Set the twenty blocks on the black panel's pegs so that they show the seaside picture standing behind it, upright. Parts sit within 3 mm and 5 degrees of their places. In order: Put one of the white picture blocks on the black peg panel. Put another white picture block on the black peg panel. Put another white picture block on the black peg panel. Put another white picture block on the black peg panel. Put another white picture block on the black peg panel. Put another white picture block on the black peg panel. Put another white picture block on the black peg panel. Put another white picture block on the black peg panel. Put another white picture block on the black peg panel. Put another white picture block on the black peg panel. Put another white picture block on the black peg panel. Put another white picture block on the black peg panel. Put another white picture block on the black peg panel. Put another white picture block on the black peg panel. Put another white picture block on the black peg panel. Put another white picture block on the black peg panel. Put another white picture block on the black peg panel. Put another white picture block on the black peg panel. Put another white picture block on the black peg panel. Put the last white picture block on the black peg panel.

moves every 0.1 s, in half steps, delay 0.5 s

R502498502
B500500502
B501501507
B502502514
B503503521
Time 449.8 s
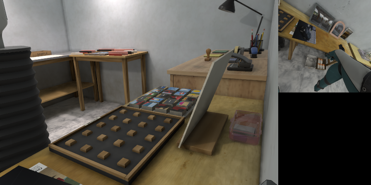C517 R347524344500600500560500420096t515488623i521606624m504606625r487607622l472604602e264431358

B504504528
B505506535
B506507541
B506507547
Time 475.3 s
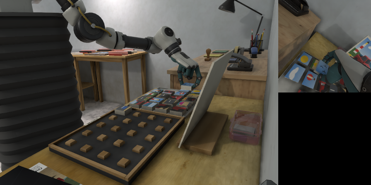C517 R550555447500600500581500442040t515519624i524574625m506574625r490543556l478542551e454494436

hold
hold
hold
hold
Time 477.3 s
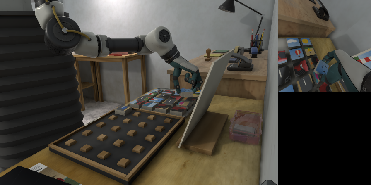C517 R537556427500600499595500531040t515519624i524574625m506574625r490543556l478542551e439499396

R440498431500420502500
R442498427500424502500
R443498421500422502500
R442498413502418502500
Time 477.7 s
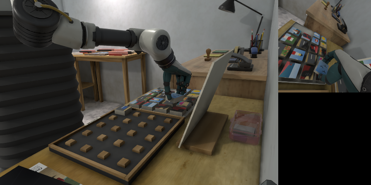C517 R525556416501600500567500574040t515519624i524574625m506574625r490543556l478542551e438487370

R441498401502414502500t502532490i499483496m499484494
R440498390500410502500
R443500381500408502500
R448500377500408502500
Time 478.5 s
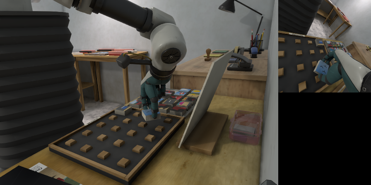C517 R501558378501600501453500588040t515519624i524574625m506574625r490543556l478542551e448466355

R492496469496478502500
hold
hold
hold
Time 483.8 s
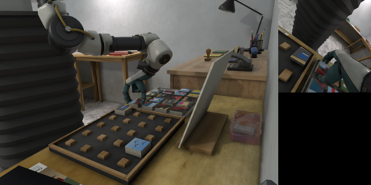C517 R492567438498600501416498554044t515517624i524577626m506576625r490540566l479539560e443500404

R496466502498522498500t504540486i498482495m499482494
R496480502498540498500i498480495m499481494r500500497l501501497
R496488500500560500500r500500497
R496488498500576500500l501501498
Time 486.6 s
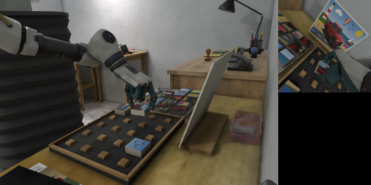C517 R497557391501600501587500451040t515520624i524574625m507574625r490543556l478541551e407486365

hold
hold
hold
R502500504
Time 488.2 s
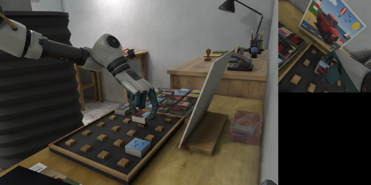C517 R498562390500600500584500446040t515520624i524574625m507574625r490543556l478541551e408490369

R502488504t500494500i500506500m500506500r500499502l500500503
R500478504500500500500t500497500i500502500m500502500r500498506l500499503
R500470504500498500500t500499500r500499504l501498506
R505466513500494500500t500501500l500499503
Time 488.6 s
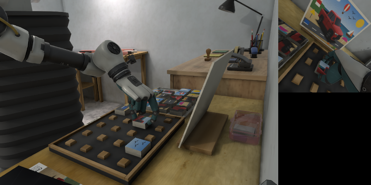C517 R498565390500600500585500447043t515517624i524576625m507576625r490543556l478541551e408491370

R514472532500482500500r500500502l500500503
R522484557500468500500t500501500l500500502
R534494586500452500500r500500502
R542496608498440500500r500500502
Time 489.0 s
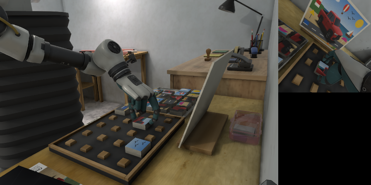C517 R498562390500600500584500446053t515513624i524580625m507580625r490541561l478540555e408489369

R547498618500432500500r500500502l501500501
R547500618500432500500r500500502
R547502618500432500500
R547502620500432500500r500499501l500499501
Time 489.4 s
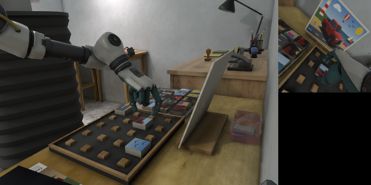C517 R501558398500600500591500460051t515514624i524580625m507580625r490541563l478540558e409492372

R547502618500430500500r500499501
R547502620500430498500
R547502618500432498500
R545504616500432500500
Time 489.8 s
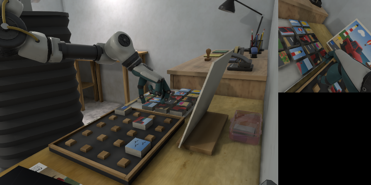C517 R511559420500600500600500504051t515514624i524580625m507580625r490541565l479540559e415500387

R542504608500436500500
R536506593500444500500
R524504567500460500500
R517502546502472500500
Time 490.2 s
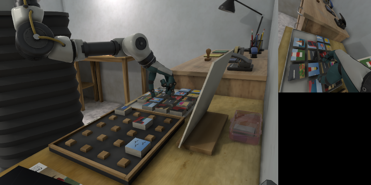C517 R520560444500600500587500549051t515514624i524580625m507580625r490540566l478539560e428504403

R505500523
hold
R498496500500500498500
hold
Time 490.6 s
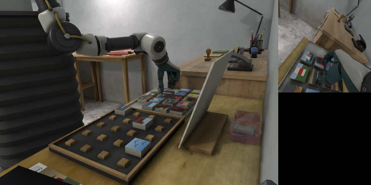C517 R529561465500600500558500581051t515514624i524580625m507580625r490540566l478539560e442501418

hold
R496508498
R494520497502502498500
R494522499
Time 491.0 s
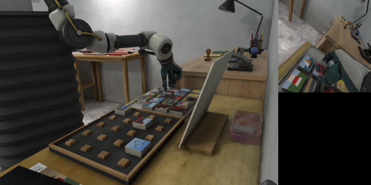C517 R530562468500600500554500584051t515514624i524580625m507580625r490540566l478539560e445500420

R498514502
R502508504
R500508504
hold
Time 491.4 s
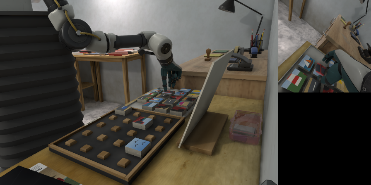C517 R530563468501600500554499584051t515514624i524580625m507580625r490540566l478539560e445500420

R498500500t500506500i500494500m499494500
Rt500504500i499498500m499498500
R500496498t501516497i499492499m499493498r500500498l501501498
R500486500t500499500i500495500m500495500r500500501l501500500
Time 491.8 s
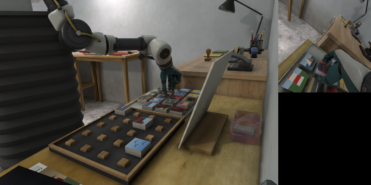C517 R530567468501600501554498584051t515514624i524580625m507580625r490540566l478539560e445500421

R500474500t500504500i500497500m500497500r500500501
R496462498498498500500t501519496i499490498m500491498r500500499l500500499
R493458491496494502500t503537489i498485496m500486495r500500497l500500497
R485464472498484502500t504540486i498482496m500483494
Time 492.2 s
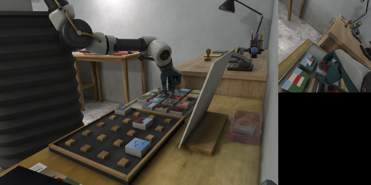C517 R530567468501600501554498584045t515517624i524577625m506577625r490540566l478539560e445500421

R476474447498474502500t504540485i498480495m500481493r500500497l501500497
R461482415500460502500t504539486r500500497
R452482394500448500500t503539486l501501498
R445486381500440500500r500500497l500500498
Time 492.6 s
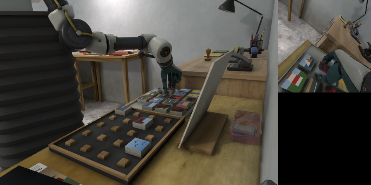C517 R530563468501600501553499585041t515518624i523574625m506574625r490540565l479539559e444501419

R445488381500440500500t503537487m499482494l500500498
R445492379500440502500t503536488i499481496r500501497l500500498
R445492381500440502500t503534489i499482496m499483495l500501498
R445494381502440502500i498483496
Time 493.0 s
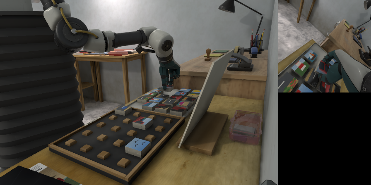C517 R525558455500600499535501594040t516520624i523575625m507575625r490540561l479539555e444499402

R445494379502440502500t503533490m499484495r500501499l500501499
R447496379500440502500t503532490i498484496l500501499
R447496381498440502500t503531491r499501499
R447498381500440502500m499485495r499501499l500501499
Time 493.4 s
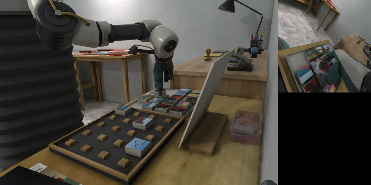C517 R514556431501600499494501600040t515520624i524574625m507575625r490540558l479540553e445489379

R447500381500442502500
R452502394500448502500
R458504407498454500500
R470504432498466500500t503533490m500485495r500501499
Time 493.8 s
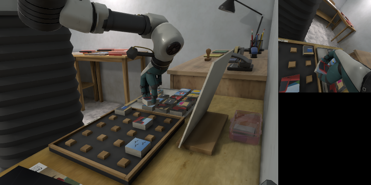C517 R503556408501600500455501589040t515520624i523575625m506575625r490541557l478541551e447477364

R479504453498476500500
R488502479
hold
hold
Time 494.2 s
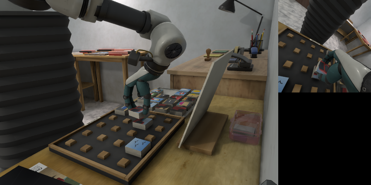C517 R493556385500600500424500566040t515519624i524574625m506574625r490542556l478542551e446469357

R500496502500500502500
R500496502
hold
hold
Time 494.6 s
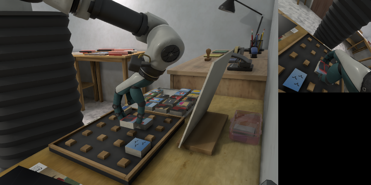C517 R489558376501600500416501554040t515519624i524574625m506574625r490543555l478542550e445468356

hold
hold
R498496502
hold
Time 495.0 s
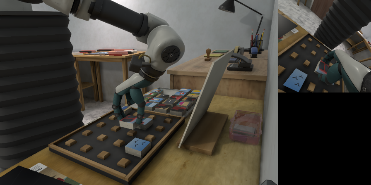C517 R489558377500600500416500554040t515519624i524574625m506574625r490543555l478542550e445469356

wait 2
R502512502500500498500
R502530504
R500534504
R500524504t503526493i499487497m499488496
R500512502t501509499i500496500m500496499
R500506504t500499500i500501500m500501500
Rt500497500i500503500m500503500
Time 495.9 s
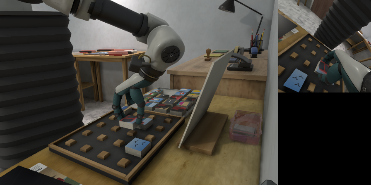C517 R490561376500600500416500554040t515519624i524574625m506574625r490543555l478542550e445472358

R500496502t500496500i500505500m500505500
R500488502t500494500i500506500m500506500r500499504l500499504
R500478502t499497500i500502500m500502500l500499503
R500468504r500498507l501498506
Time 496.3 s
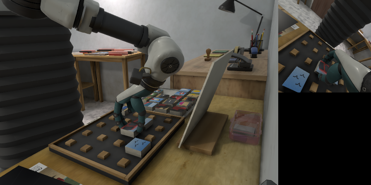C517 R490564377500600500416500554042t516518624i524575626m506575625r490543555l478542550e444476361

R501464510t500501500i500498500r500499503l500499502
R505472531m500499500r500500502l501498503
R510486553t500501500r500500502l501499503
R517494582l501500504
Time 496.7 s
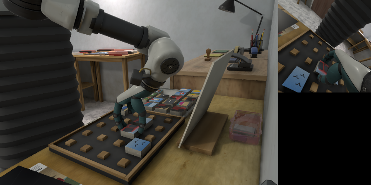C517 R490564377501600500416500554053t515513625i524581625m506581625r490542558l478541552e445474360

R520496603r500500502l500500502
R523496613r500500502
R525498616
R523500615
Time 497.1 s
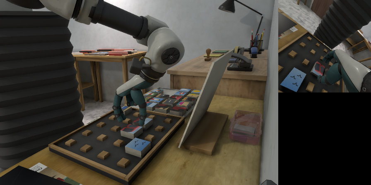C517 R490558380501600500416501554051t515514624i524579625m506580625r490541562l478539556e445472359

R523502615
R523500613
R523500615
R523500613
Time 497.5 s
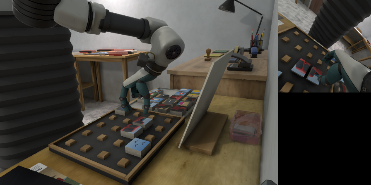C517 R495558400501600500416500554051t515514624i524579625m506580625r490541565l478539559e446485372

R523502613
R523502613
R521504611
R519504601500498498500
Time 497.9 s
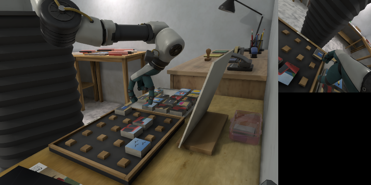C517 R500559426500600500416500554051t515514624i524579625m506580625r490541565l478539559e449494394

R518504589
R513502566
R507502543
R502500520
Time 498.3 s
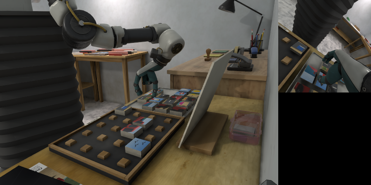C517 R505560445500600500416500554051t515514624i524579625m506580625r490541565l478539559e454496416

hold
hold
hold
hold
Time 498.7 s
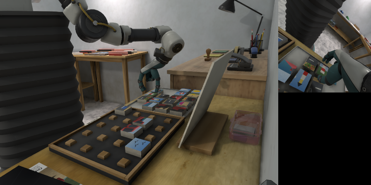C517 R508561462500600500415500553051t515514624i524579625m506580625r490541565l478539559e459492430

hold
R496498500
hold
hold
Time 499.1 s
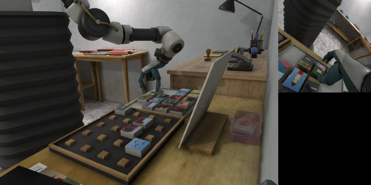C517 R509561463501600500415501553051t515514624i524579625m506580625r490541565l478539559e459492431

hold
R498508500502502504500
R498520502503504506500
R498522502
R496516504
R494510503
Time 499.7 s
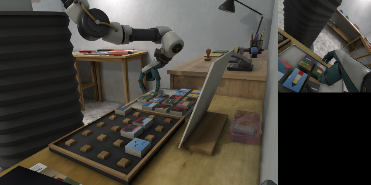C517 R508562463501600500415501553051t515514624i524579625m506580625r490541565l478539559e459492430

R494506503
R498502502
Rt500506500i500495500m500494500
R498498500t500510500m500490500
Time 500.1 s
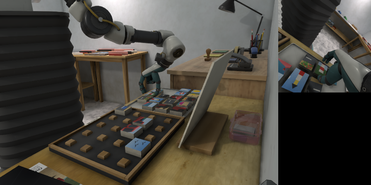C517 R508566463498600501416497555050t515514624i524579625m506580625r490541565l478539559e461490432

R496496500t500505500i500495500m500495500
R496486500t500501500i500499500m500499500
R496474500t501515497i499493499m500493498r500500499l501501499
R498462500498502498500t502530492i498486497m500486495r500500497l501501498
